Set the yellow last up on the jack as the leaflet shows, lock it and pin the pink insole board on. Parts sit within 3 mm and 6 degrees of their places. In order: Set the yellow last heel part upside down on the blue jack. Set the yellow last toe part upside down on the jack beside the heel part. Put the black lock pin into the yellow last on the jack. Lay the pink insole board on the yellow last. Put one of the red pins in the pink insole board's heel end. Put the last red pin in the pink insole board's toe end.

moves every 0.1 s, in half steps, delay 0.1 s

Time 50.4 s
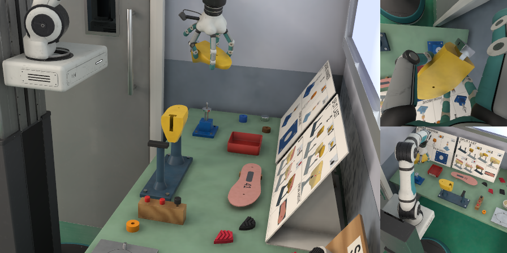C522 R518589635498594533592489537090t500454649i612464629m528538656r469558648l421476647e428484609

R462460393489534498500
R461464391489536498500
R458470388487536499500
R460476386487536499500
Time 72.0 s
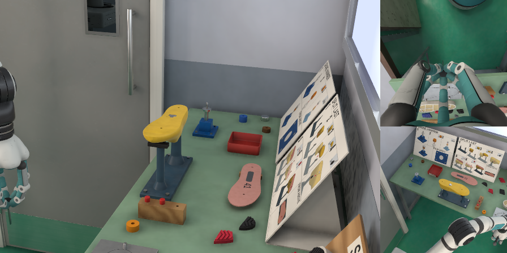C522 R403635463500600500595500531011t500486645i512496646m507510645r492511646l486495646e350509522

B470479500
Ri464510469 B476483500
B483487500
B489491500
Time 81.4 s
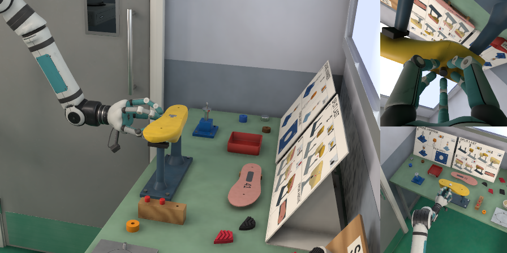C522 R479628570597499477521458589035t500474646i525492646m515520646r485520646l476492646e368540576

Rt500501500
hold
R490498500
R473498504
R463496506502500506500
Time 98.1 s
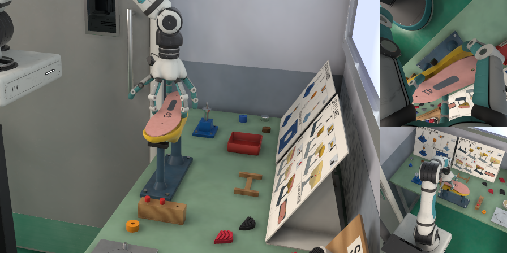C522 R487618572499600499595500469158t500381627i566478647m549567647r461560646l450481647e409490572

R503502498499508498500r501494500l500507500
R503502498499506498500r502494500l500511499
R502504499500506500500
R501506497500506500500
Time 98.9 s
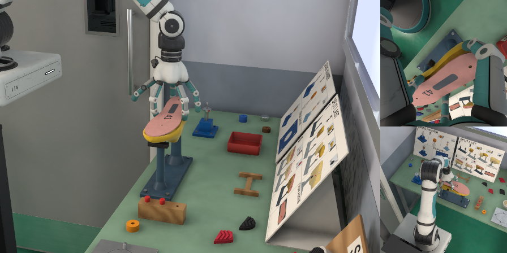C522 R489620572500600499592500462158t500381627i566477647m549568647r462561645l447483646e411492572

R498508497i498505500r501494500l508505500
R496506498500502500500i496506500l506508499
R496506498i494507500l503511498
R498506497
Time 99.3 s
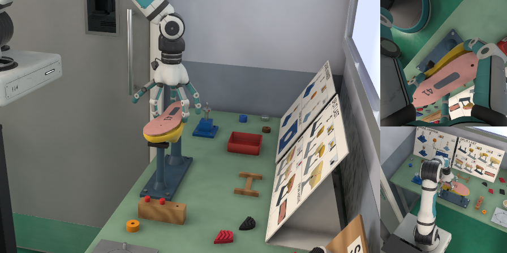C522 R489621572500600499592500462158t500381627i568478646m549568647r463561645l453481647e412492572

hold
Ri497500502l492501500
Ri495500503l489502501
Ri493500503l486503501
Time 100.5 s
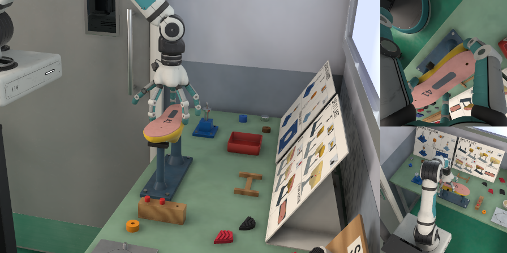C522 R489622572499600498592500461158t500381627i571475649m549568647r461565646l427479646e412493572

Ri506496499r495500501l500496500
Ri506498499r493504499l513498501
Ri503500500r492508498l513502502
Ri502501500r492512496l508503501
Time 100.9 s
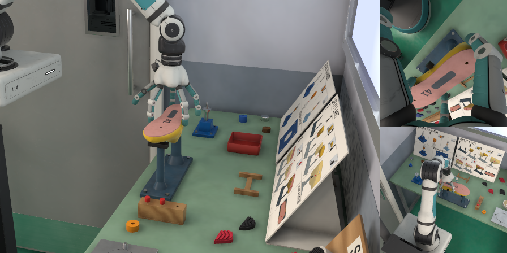C522 R489623572500600498592500461158t500381627i577471648m549568647r455566647l430475646e412493572

Rr496508498
Ri501502500r497503500l500502500
Ri501502499r498499501
Rr498500501
R497494499
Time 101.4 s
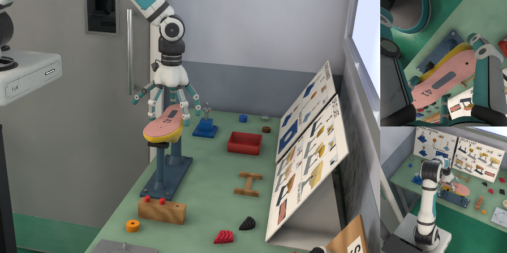C522 R489622572499600498592500461158t500381627i579473647m549568647r448575645l435478647e412493572

R498478497r499501500l499501500
R497462495
R496450491r499500500
R494450487
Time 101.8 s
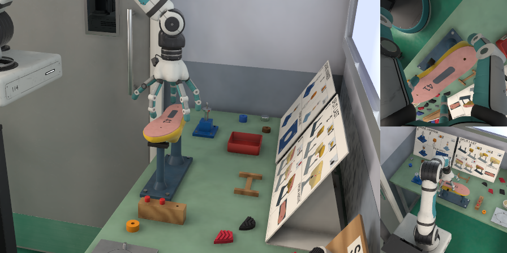C522 R489616571500600499592500461158t500381627i579473647m549568647r447576645l434479647e408490572

R495468489r499499500l500499500
hold
hold
hold
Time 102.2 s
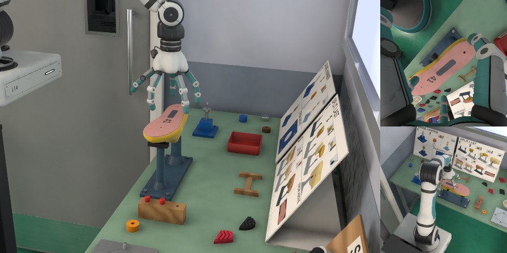C522 R488612570500600499592500461158t500381627i579473647m549568647r446575645l434478647e406489571

R496474488500496500500t500525517i499501500m499499500r503496502l501501500
R495448472500490500500t500535520i495502500m497497500r505493502l504502500
R494436446502484499500t500534516i492503500m495494500r506491501l508503500
R494438421500478500500t500522506i490504500m494492500r507490500l510503500
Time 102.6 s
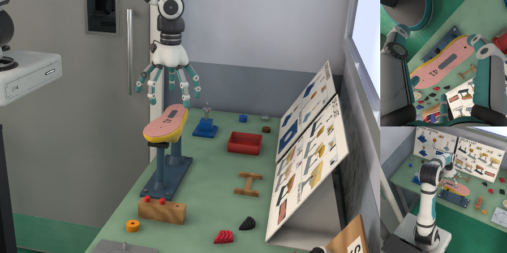C522 R488605566500600499594500466157t500407644i576475647m548566647r450570647l436479647e403487570

R493446405500474500500t500512501i490504500m494492500r506491500l511503500
R492458398500472500500t500508500i490504500m494492500r506492500l511503500
R492470394500470500500t500508500i489503500m494492500r506492500l511504500
R493480392500468500500t500509500i489503500m494492500r506491500l511504500
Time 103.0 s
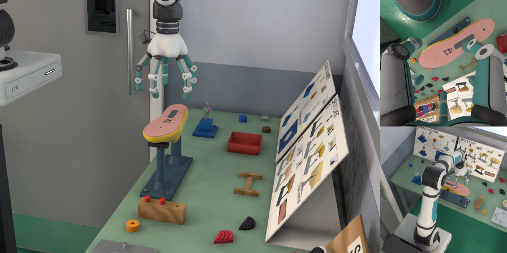C522 R487595546500600499599500485129t500425647i564479647m540556647r457559647l449483647e398485565

R492492391500468500500t500510500i489503500m494491500r506491500l511504500
R492504391498468501500t500510500i489504500m494491500r506491500l512504500
R493518392498470501500t500510500i489504500m494491500r507491500l512504500
R495534399500470500500t500510500i489504500m493491500r507491500l512504500
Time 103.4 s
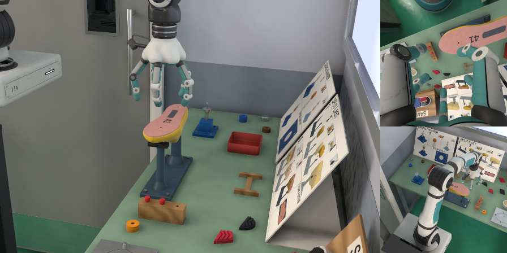C522 R486595519500600500599500512101t500438647i550484647m533545647r465547647l463488647e401488554

R496554410500474500500t500509500i489504500m493491500r507491500l512504500
R498570423500478500500t500510500i488504500m493490500r507490500l512504500
R499586442498482501500t500510500i488504500m493490500r507490500l511504500
R501598463497488499500t500511499i488504499m493490499r507490499l506502499
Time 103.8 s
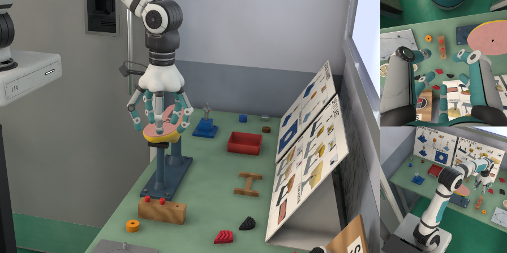C522 R486610503499600501596501529075t500451647i537488647m525534647r473537647l477493647e409495545

R501604484t500511499i488504499m493490499r507490499l505501499
R503604501t500511500i489504500m493490500r507490500
R504598512t500511500i489503500m493490500r507491500
R504588517t500511500i496501500m493490500r507491500
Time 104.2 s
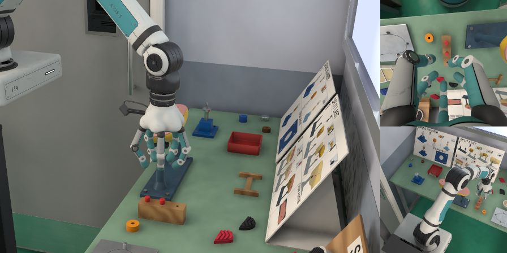C522 R487633501499600500595501531048t500464647i524493647m517523647r481525647l481494647e418505540

R501566512t500511500i495501500m496495500r507491500
R499544506t500512500i497501500m497496499r503496500
R497530502t500508500r503496500
R497524499t500505500r502497500
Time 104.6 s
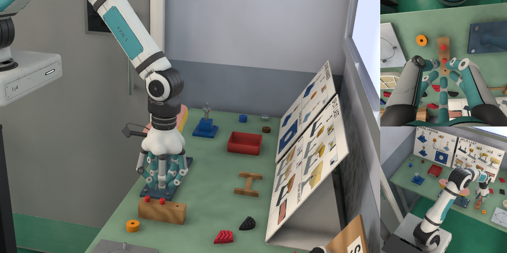C522 R487644503499600500595501531028t500478647i519494647m512517647r487518647l481494646e422511538

R497514499t500502499i496501499m498497499r502497499l503501499
Rt500506497i490503495m494491495r506491495l509503495
Rt500501499i498501499m499499499r501498499l501501499
Rt500504498i495502497m497496497r504494497l505502497
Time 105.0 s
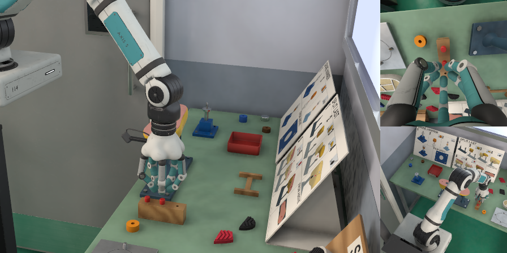C522 R487646503499600500595501531015t500482645i513496644m508511644r491512644l487496644e423512538

Rt500506497i493503495m496495496r505493495l507503496
Rt500508496i491503494m494492495r506491494l510503495
Rt500505498i493502496m496494497r504494496l507502496
R500500500t500494504i509497505m505507505r495507505l491498505
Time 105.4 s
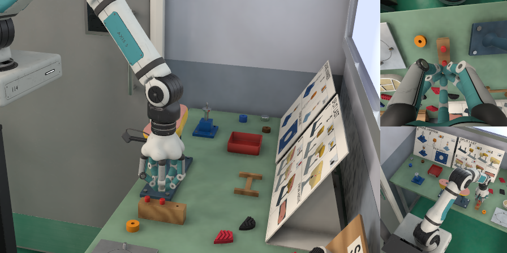C522 R487646503500600500595501531007t500487643i509496641m506509642r494508642l491496642e423512538

Rm505507505
R498498501
hold
hold
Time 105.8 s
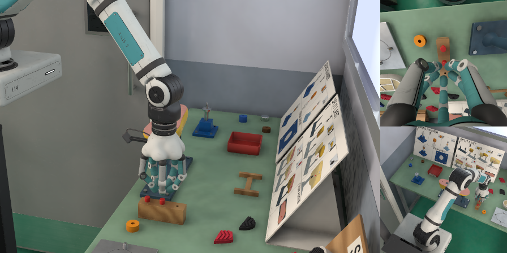C522 R487646503499600500595501531022t500481647i517494646m511515647r489515647l482495646e423512538

R497512502
R498528504502500499500
R498532504
R497528502
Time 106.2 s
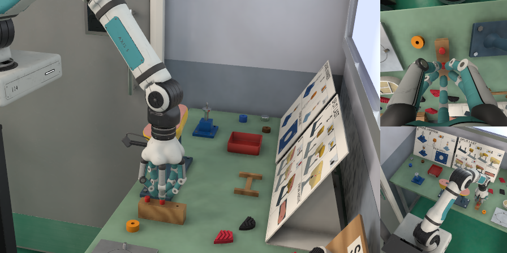C522 R487651504500600500595500531022t500480647i518494646m511515647r489515647l482494647e425515537

R496522501499500498500
R497516499
hold
R498502501
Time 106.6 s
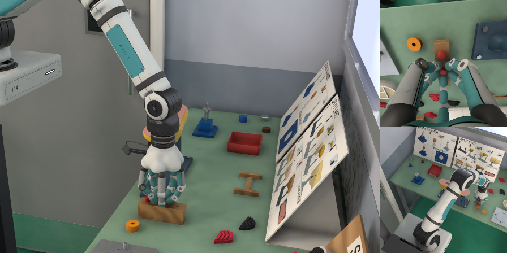C522 R487655504500600500595500531022t500480647i518494646m511515647r489515647l482494647e426517536

hold
hold
Rt500502500i499501500m499498500r501498500l502500500
Rt500505500i496502500m497496500r503496500l505501500
Rt500505500
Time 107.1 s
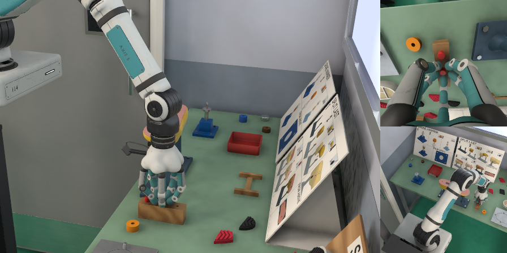C522 R487655504500600500595500531021t500481647i518494646m511515647r489515647l482494647e426517536

Rt500505500i496502500m497496500r504495500l505502500
Rt500505500i495502500m497495500r504495500l505502500
Rt500505500m497495500r504495500l505502500
Rt500500499i495501500m499499499r501499499l501500499
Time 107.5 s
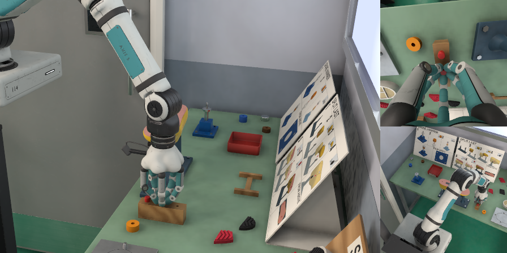C522 R487655504500600500595500531011t500486648i513496647m508511648r492511648l487496648e426517536

Rt500507496i491503495m494492494r507491493l510503494
Rt500518488i478507483m485480482r515479481l524508482
Rt500527481i467511470m479471470r522470469l535512470
Rt500528480i465511468m478470468r523468467l536512468
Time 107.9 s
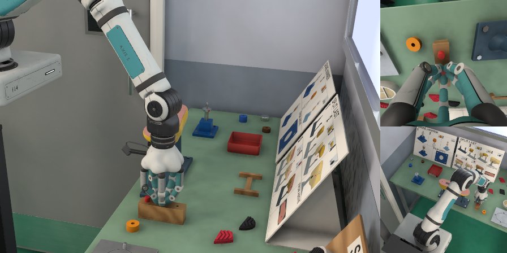C522 R487655504500600500595500531008t500488647i511496646m507509646r493510647l489496646e426517536

R497494499t500527480i466511469
R497480499
R498460501
R498436501
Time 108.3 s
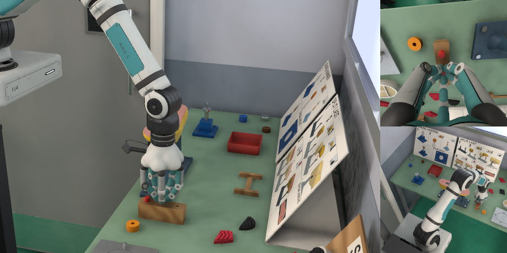C522 R487651504500600500595500531007t500488646i511497646m507509646r493509647l489497646e425514537

R499416506
R499402513
R499398520
R500398532
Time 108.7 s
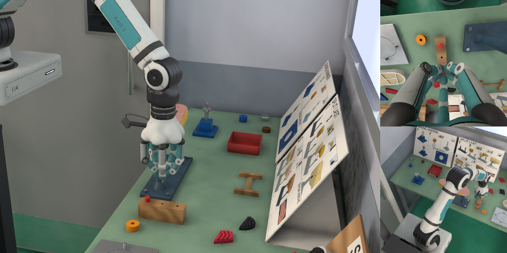C522 R487634506501600500595499531007t500488646i511497646m507509646r493509647l489497646e419506541

R502402545
R504410558
R505420570
R505432581
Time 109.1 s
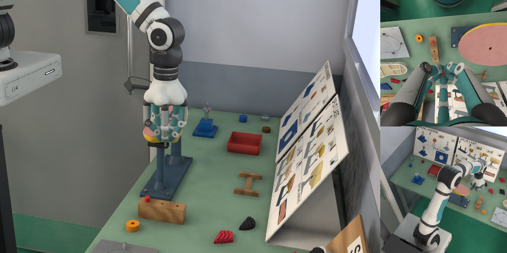C522 R488614516501600500595499531007t500488646i511497646m507509646r493509647l489497646e411495549

R506442589
R506456596
R506466600
R506478603
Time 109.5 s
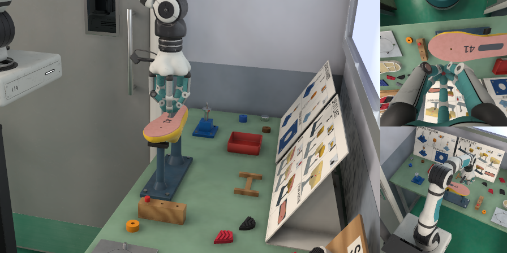C522 R490603536501600499595500531007t500488646i511497646m507509646r493509647l489496646e405489558

R505486606
R507494605
R507500605
R507510605
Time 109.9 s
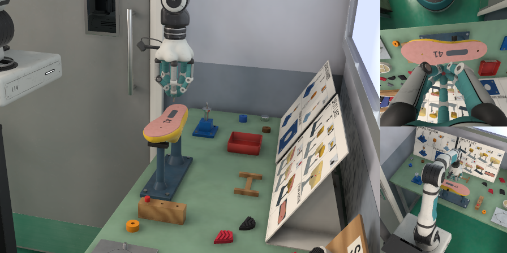C522 R492601559500600499595500531007t500488646i511497646m507509646r493509647l489496646e403487567

R506518600
R507526590
R504532575
R501534543
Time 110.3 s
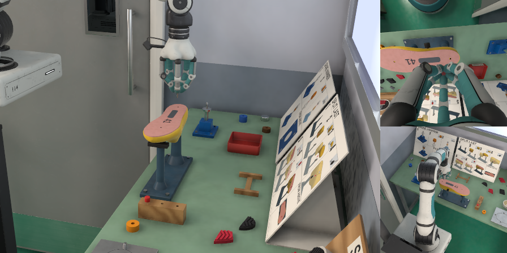C522 R494606581500600499595500531007t500488646i511497646m507509646r493509647l489496646e406489574

R498530511
R498516497
hold
R496498498
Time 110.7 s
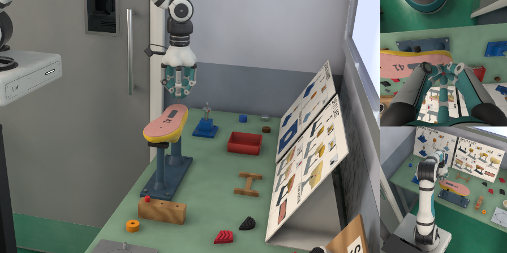C522 R494611584500600500595500531007t500488646i511497646m507509646r493509647l489496646e410491576

Rm477471469r523469467
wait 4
R496498498
hold
hold
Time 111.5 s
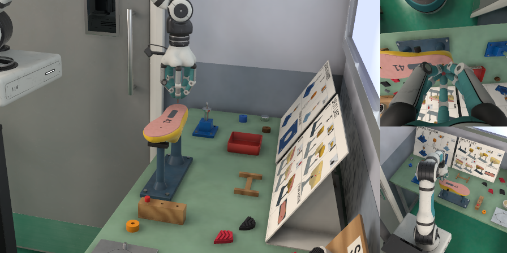C522 R494611584500600500595500531007t500489646i511497646m507509646r493509647l489496646e410491576

hold
R498500497
R499504496501500497500
R499506496
R498506497
hold
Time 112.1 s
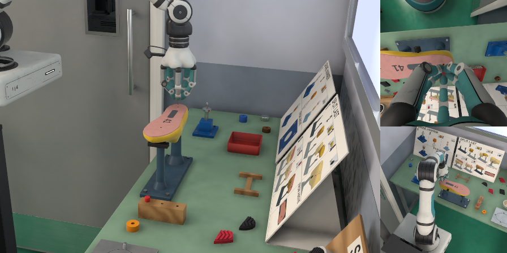C522 R494612583501600500595499531007t500489646i511497646m507509646r493509647l489496646e410491576

hold
hold
R499500498
R499502498
R499504498
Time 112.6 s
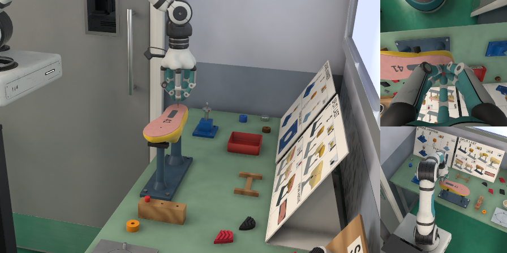C522 R495613583501600500595499531007t500489646i511497646m507509646r493509647l489496646e410492576

R497502499502500499500
R497502499
R496502498
hold
